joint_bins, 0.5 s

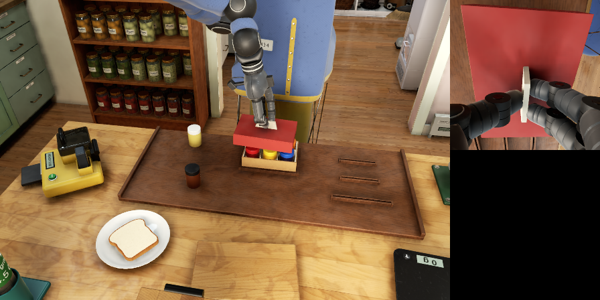R joints 129 27 -111 122 -55 29 11, 594 25 1034, -5 23 -97, -100 1 5, 1, tips 0 -12 174, 15 11 177, -15 12 176. Torso joints 565. Base. Camera 1587 163 1714, -76 -21 -62, -24 97 -3

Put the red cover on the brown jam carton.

123 124 129 128 131 125 120 0 128 128 128 128 128 128 128 128 128 128 128 128 128
